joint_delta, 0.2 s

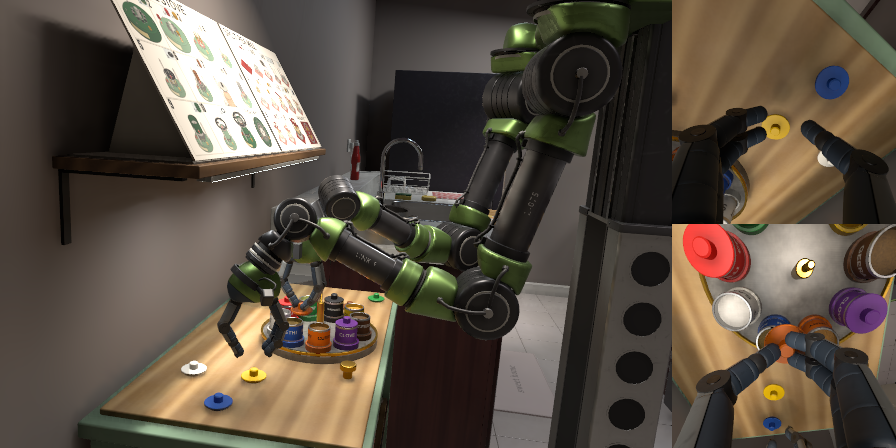R joints -38 17 100 -26 -86 -142, 519 64 119, 0 0 -100, -100 9 0, 5, tips 0 -12 145, 12 10 146, -12 10 147. L joints 1 8 108 -18 -80 -155, 557 261 95, -1 0 -100, 88 48 -1, 33, tips 0 26 145, 12 -25 146, -12 -25 146. Torso joints 651. Base. Camera 294 1088 477, 15 -97 -18, -99 -16 5

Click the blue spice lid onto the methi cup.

R458478522481481534495t500510496i500494497m500491496 L566546422539554446499t500500500i500500500m500500500 B500500500
